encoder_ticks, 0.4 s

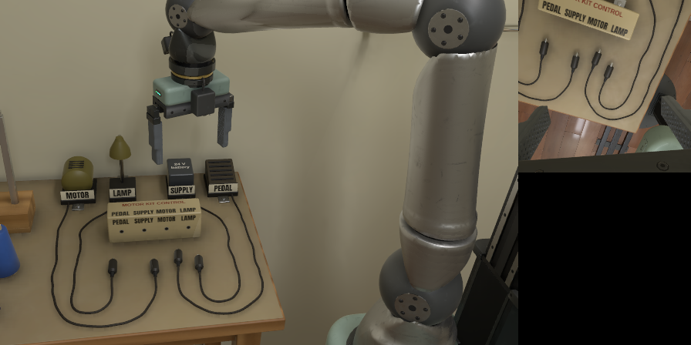R joints 36 1 -3 105 0 74 27, 350 -257 246, 0 0 -100, -91 -41 0, 110. Torso joints 404. Camera 425 537 701, -20 -82 -53, -98 19 8
2459,2064,2009,3240,2046,2888,2350,110,404

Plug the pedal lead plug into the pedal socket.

2425,2045,2031,3265,2046,2880,2645,110,404
